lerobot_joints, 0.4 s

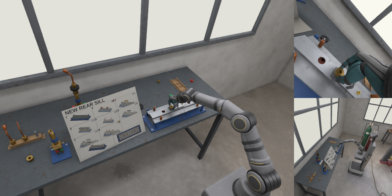R joints 8 45 23 65 -29 37 22, 674 64 96, 1 3 -100, 100 -2 1, 10, tips 7 24 105, 16 54 105, 5 38 57. Torso joints 456. Base. Camera 8 671 960, 63 -39 -67, -47 -88 7
{"j1.pos": 7.8, "j2.pos": 44.7, "j3.pos": 22.6, "j4.pos": 64.9, "j5.pos": -28.7, "j6.pos": 37.0, "j7.pos": 22.3, "grip.pos": 12, "thumb_x.pos": 7.2, "thumb_y.pos": 23.7, "thumb_z.pos": 104.9, "index_x.pos": 15.5, "index_y.pos": 54.4, "index_z.pos": 105.2, "middle_x.pos": 5.3, "middle_y.pos": 37.9, "middle_z.pos": 57.2, "t1.pos": 455.6, "forward.pos": 0.0, "left.pos": 0.0, "turn_left.pos": 0.0}

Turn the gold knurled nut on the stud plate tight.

{"j1.pos": 7.7, "j2.pos": 44.7, "j3.pos": 22.6, "j4.pos": 64.9, "j5.pos": -28.7, "j6.pos": 37.1, "j7.pos": 22.4, "grip.pos": 18, "thumb_x.pos": 13.4, "thumb_y.pos": 18.9, "thumb_z.pos": 104.7, "index_x.pos": 12.0, "index_y.pos": 59.7, "index_z.pos": 105.0, "middle_x.pos": 5.2, "middle_y.pos": 37.8, "middle_z.pos": 57.3, "t1.pos": 455.6, "forward.pos": 0.0, "left.pos": 0.0, "turn_left.pos": 0.0}
